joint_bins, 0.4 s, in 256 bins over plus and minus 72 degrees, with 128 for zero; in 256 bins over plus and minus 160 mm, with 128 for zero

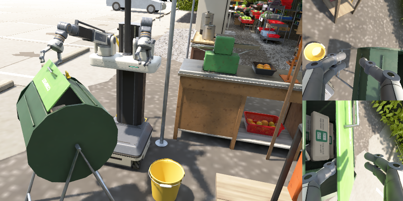R joints 2 107 171 -6 -66 36, 774 -215 1146, 64 -12 -76, 58 -57 58, 50, tips 0 -35 145, 12 32 146, -12 33 147. L joints 16 115 123 3 -85 128, 645 325 1178, 49 8 -87, 71 -61 34, 27, tips 0 23 146, 12 -22 146, -12 -22 146. Torso joints 653. Camera 1960 660 1570, -89 -18 -42, -23 97 6

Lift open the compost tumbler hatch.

128 128 128 128 128 128 89 128 127 128 128 125 129 128 124 128 128 128 128 128 128 128 55 128 128 128 128 128 128 128 128 128 128
